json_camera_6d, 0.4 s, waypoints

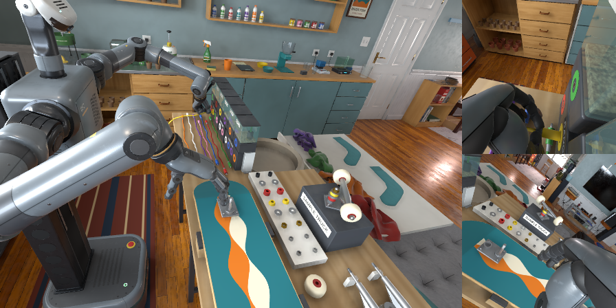R -82 90 555, -12 82 56, 97 -2 24, 96, tips 17 -13 122, 29 106 123, 6 107 125, -18 107 121. L -132 -231 1363, 45 64 62, 72 15 -68, 0, tips 14 -38 108, 25 -54 110, 6 -45 66, -13 -41 58. Base. Camera 1570, 12 -82 -56
{"right": {"position": [-0.082, 0.090, 0.555], "rotation": [-0.211, -0.570, 0.794, 0.970, -0.021, 0.242], "gripper": 0.096, "thumb": [0.017, -0.013, 0.122], "index": [0.029, 0.106, 0.123], "middle": [0.006, 0.107, 0.125], "ring": [-0.018, 0.107, 0.121]}, "left": {"position": [-0.132, -0.231, 1.363], "rotation": [0.529, -0.752, 0.393, 0.718, 0.150, -0.680], "gripper": 0.000, "thumb": [0.014, -0.038, 0.108], "index": [0.025, -0.054, 0.110], "middle": [0.006, -0.045, 0.066], "ring": [-0.013, -0.041, 0.058]}, "base": [0.000, 0.000, 0.000]}

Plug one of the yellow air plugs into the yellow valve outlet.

{"right": {"position": [-0.082, 0.090, 0.555], "rotation": [-0.210, -0.574, 0.791, 0.970, -0.023, 0.241], "gripper": 0.096, "thumb": [0.017, -0.013, 0.122], "index": [0.029, 0.106, 0.124], "middle": [0.006, 0.107, 0.125], "ring": [-0.018, 0.107, 0.121]}, "left": {"position": [-0.132, -0.230, 1.361], "rotation": [0.536, -0.751, 0.386, 0.712, 0.155, -0.685], "gripper": 0.009, "thumb": [0.018, -0.029, 0.108], "index": [0.025, -0.063, 0.109], "middle": [0.006, -0.044, 0.074], "ring": [-0.013, -0.041, 0.069]}, "base": [0.000, 0.000, 0.000]}
